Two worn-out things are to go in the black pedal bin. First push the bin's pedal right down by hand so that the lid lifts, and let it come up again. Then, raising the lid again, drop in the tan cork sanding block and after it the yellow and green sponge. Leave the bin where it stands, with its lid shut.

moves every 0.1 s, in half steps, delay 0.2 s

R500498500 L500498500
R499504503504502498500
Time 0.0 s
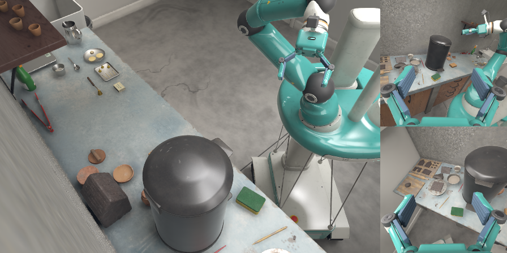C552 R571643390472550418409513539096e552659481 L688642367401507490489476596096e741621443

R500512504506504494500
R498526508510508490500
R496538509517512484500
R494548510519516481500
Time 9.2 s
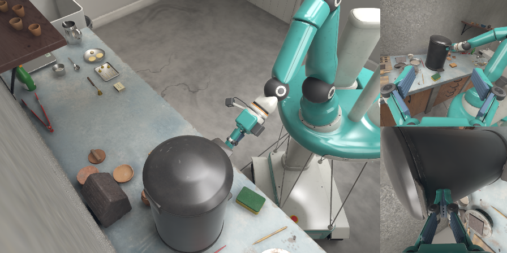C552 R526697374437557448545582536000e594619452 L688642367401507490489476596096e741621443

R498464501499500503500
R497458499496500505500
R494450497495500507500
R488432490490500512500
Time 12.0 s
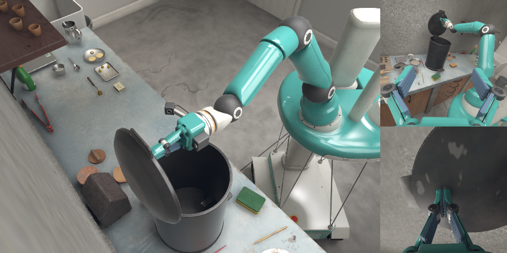C552 R479644336424491436494600494000e570630424 L688642367401507490489476596096e741621443

R501512524506502494500
R500524547513504491500
R500538568521504484500
R501546583526506481500
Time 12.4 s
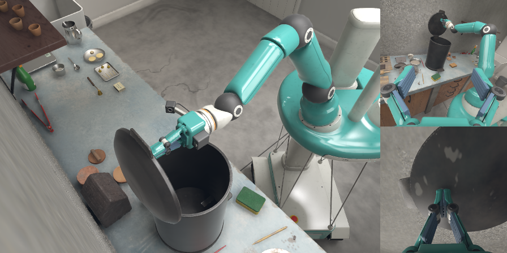C552 R479647340422497437497600499000e572629427 L688642367401507490489476596096e741621443

R502552594529506478500
R501558599529508478500
R501560599531508477500
R500564598531506477540
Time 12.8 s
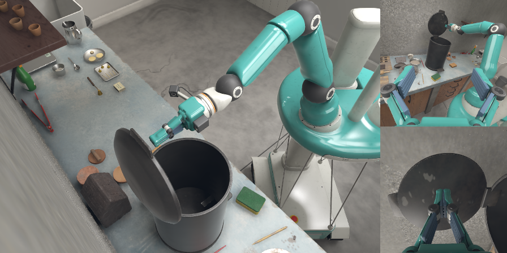C552 R480658360421521442512598518000e579624436 L688642367401507490489476596096e741621443

R498568594531506477540
R497576592532506479540
R495580589532506479540
R493584585529506478540
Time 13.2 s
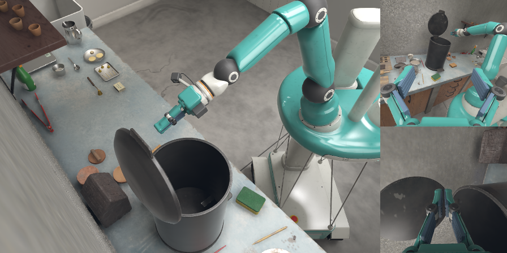C552 R480673379424545453528588538015e582622440 L688642367401507490489476596096e741621443

R492588579529506478540
R492594570529506478540
R493600563531506477540
R491602555529506478500
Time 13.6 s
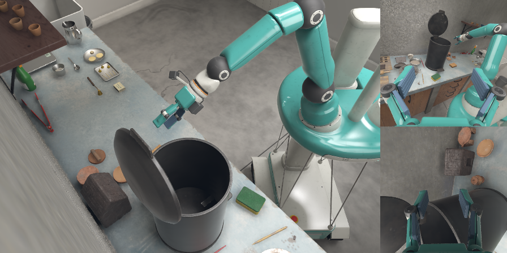C552 R479692395431565468543572554070e579624439 L688642367401507490489476596096e741621443

R490604546529506478500
R491606539529506478500
R489606535530506480500
R490606532530504480500
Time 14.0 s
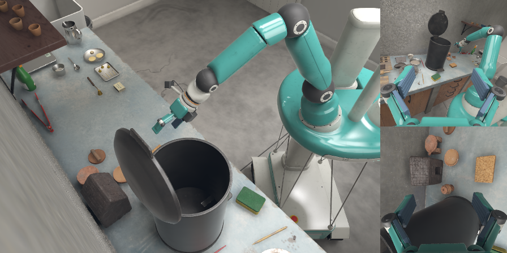C552 R477715405443581486556551566096e568630435 L688642367401507490489476596096e741621443

R493608529527504479500
R494606523525504480500
R496598518525504480500
R498580513521504484500
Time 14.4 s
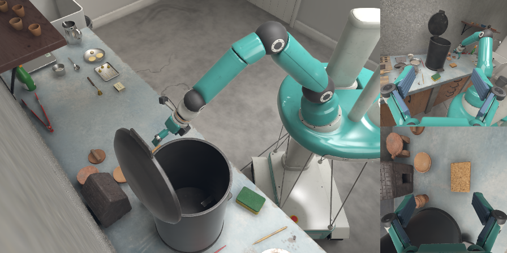C552 R475738411456590505564528572096e554642430 L688642367401507490489476596096e741621443

R499560507515502490500
R502536504510502493500
hold
R500500500
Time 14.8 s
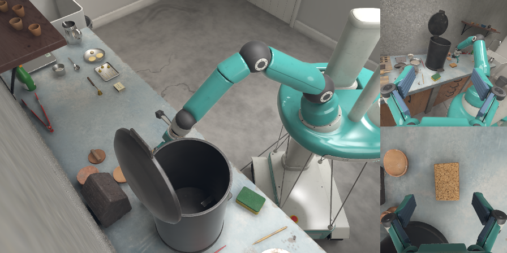C552 R475752413465592517567513573096e546652425 L688642367401507490489476596096e741621443

hold
hold
R496512505
R492530506
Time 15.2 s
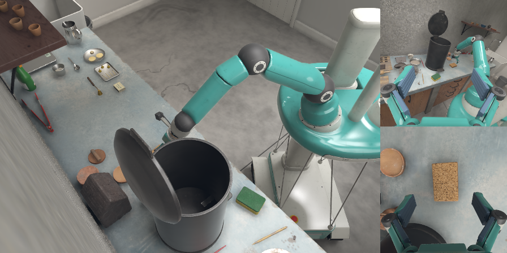C552 R475752413465592517568512573096e546653425 L688642367401507490489476596096e741621443

R485552510500498500500
R482564512
R481562510
R484550508500500500460
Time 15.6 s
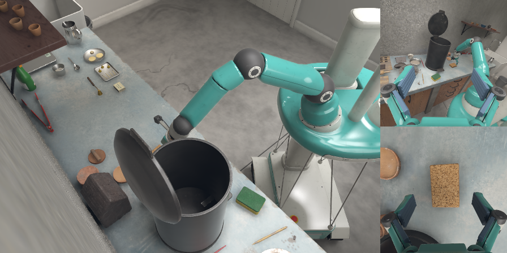C552 R472762415465592517567512573096e542660425 L688642367401507490489476596096e741621443

R488538507500500500460
R491528505498500501460
R495516503
R498502501501500502460
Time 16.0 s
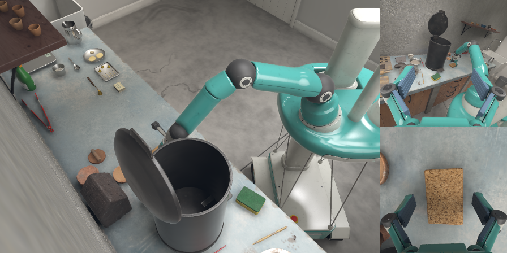C552 R469772416465592517567512573092e538668425 L688642367401507490489476596096e741621443

R500498500501500502460
R502498499500500500460
R500498500500500500490
R500498500500500500490
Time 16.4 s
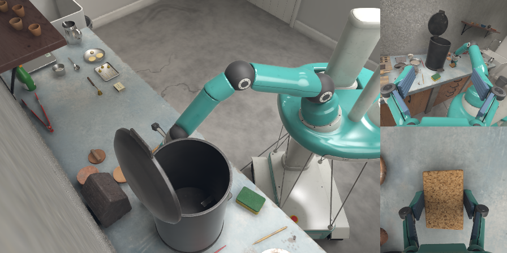C552 R469772416465592517567512573067e538668425 L688642367401507490489476596096e741621443

R500498500500500500490
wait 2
R500486500
R500470500
R500452500500498500500
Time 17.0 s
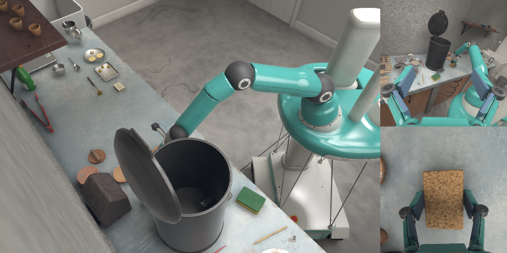C552 R469772416465592517567512573067e538668425 L688642367401507490489476596096e741621443

R503438501499496498500
R505424502499494498500
R506416503497492499500
R506420503497492499500
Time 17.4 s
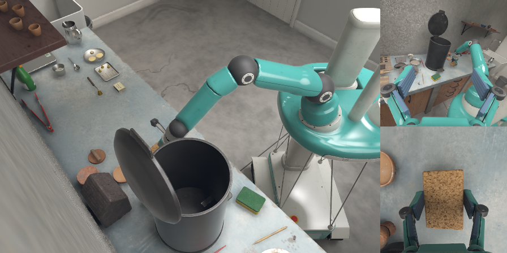C552 R469762416465592516566512574067e542659426 L688642367401507490489476596096e741621443

R506430503498492496500
R505446502499492498500
R504462503499494498500
R503480501
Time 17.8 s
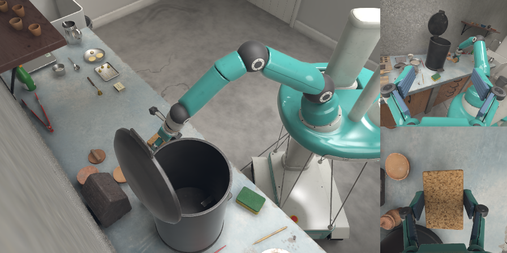C552 R471746417465593512561513578067e548650429 L688642367401507490489476596096e741621443

hold
hold
hold
R503480501498498501500
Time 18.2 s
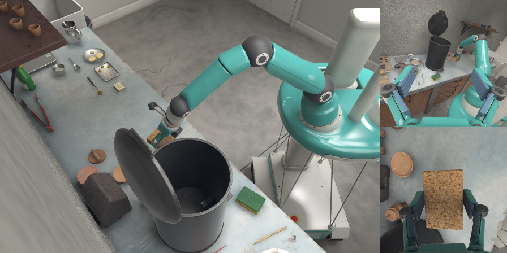C552 R471743417465593511560513579067e548649429 L688642367401507490489476596096e741621443

R505458502498494501500
R509430504497490499500
R514412506496488497500
R516396505496486497500
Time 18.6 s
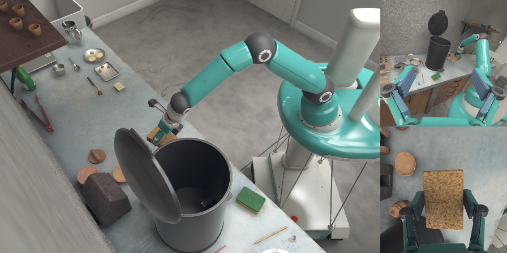C552 R472735417464593509556514582067e552644431 L688642367401507490489476596096e741621443

R519390506497484499500
R519386506497484499500
R520386508496484500500
R522386502495484498500
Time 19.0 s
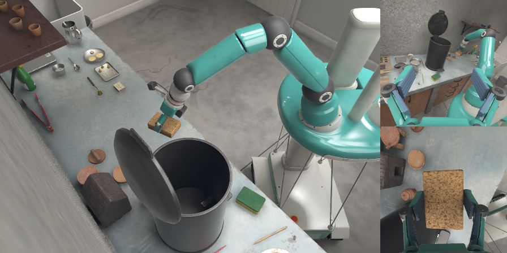C552 R476713418464593503547515587067e562634435 L688642367401507490489476596096e741621443

R523388497497484499500
R526390481497484499500
R529396469496484500500
R532406449496484500500
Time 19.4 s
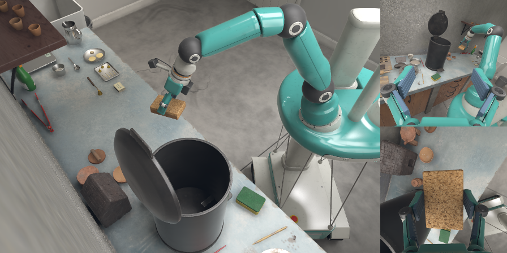C552 R481689417465593496536518591067e571628438 L688642367401507490489476596096e741621443

R533420430496484500500
R533444412496484500500
R532466399495484503500
R530488391495484503500
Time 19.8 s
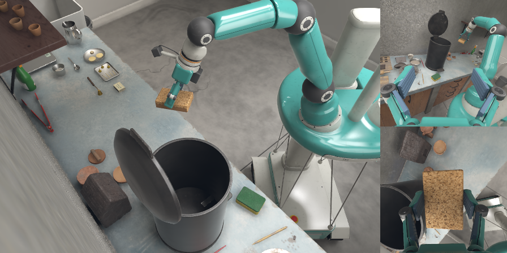C552 R488672403465593489525521594067e575626437 L688642367401507490489476596096e741621443

R530500389495484503500
R529514392495484503500
R528526395495484503500
R525542398495484503500
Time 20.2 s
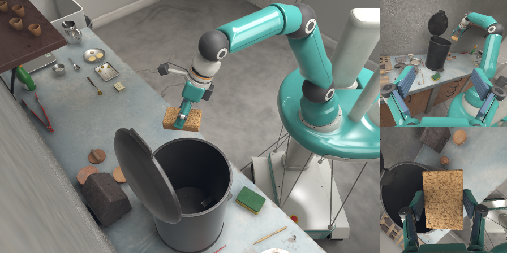C552 R495672380465592482514524596067e574627432 L688642367401507490489476596096e741621443

R523554406495484503500
R520564422495486503500
R516568440496488502529
R511558460496492502500
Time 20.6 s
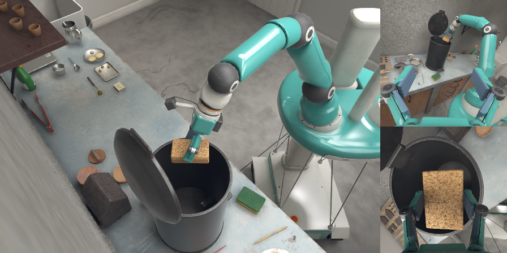C552 R500683360465591476502527596067e571630425 L688642367401507490489476596096e741621443

R507542478
R502522492
hold
hold
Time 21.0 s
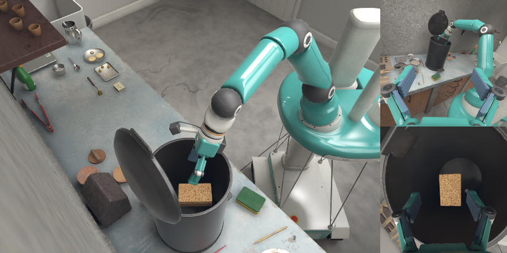C552 R501693354465590473499528596093e570631422 L688642367401507490489476596096e741621443

R501496502
hold
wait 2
R505482502502502499500
R515466503502504499500
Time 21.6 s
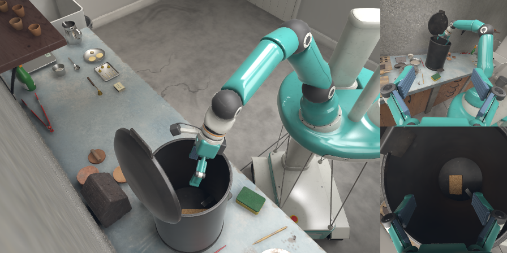C552 R501693354465590473499528596096e570631422 L688642367401507490489476596096e741621443

R532448505502508499500
R552442509504512498500
R573446513505514497500
R590460516504516495500
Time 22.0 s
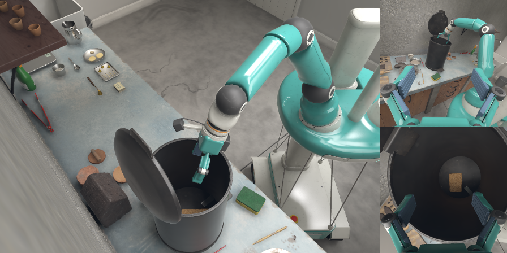C552 R506686355465590476503527596096e573628424 L688642367401507490489476596096e741621443

R599480515504516495500
R601502516505516497500
R597530516505516497500
R590552516505518497500
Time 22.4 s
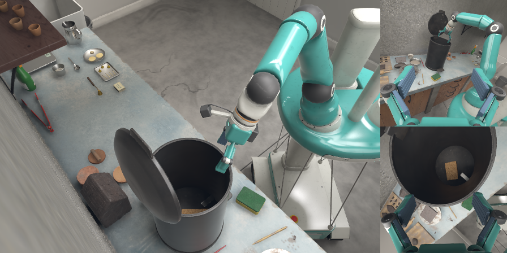C552 R525679358464592483515524596096e581623432 L688642367401507490489476596096e741621443

R576570514505518497500
R563580512505516497500
R553590510505516497500
R547594511505516497500
